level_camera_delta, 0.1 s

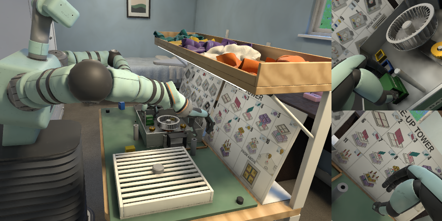R 144 376 749, 23 97 6, 93 -24 27, 33, tips 13 17 104, 17 62 105, 4 62 105. L -60 470 1067, 2 100 -4, -95 0 -32, 28, tips 10 -20 104, 16 -60 105, 3 -60 105. Base. Camera 521, 2 37 93, 100 -4 0

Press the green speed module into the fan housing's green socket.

R501500500500500500501t500500500i500500500m500500500 L499508500500500501485t505465485i501524491m500515496 B500500500
